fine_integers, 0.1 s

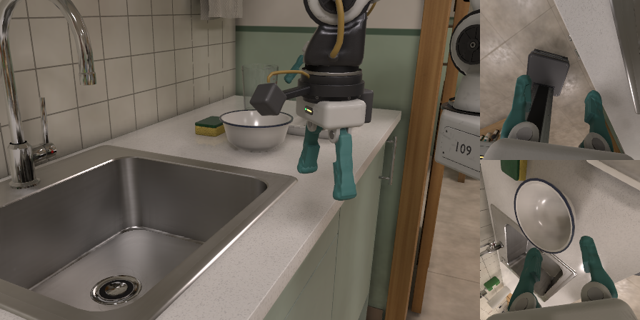R 208 -564 323, 49 -15 -86, -86 5 -51, 52. L 432 -38 310, 0 0 -100, 0 -100 0, 72. Camera 675 385 490, -30 -90 -32, -95 32 0
20800,-56402,32313,-18793,20611,-6722,5163,43167,-3788,31028,-31398,8,30,7200

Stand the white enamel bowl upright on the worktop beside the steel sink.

done
